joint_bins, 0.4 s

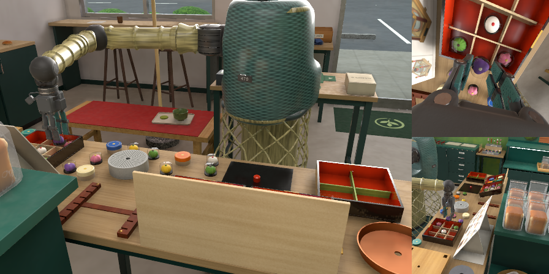R joints 93 70 84 99 -89 -87 105, 721 -497 949, -1 0 -100, -97 -24 1, 40. Torso joints 651. Base. Camera 1460 552 1460, -78 -46 -42, -50 87 -1

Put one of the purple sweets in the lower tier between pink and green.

128 130 125 122 128 131 121 84 128 128 128 128
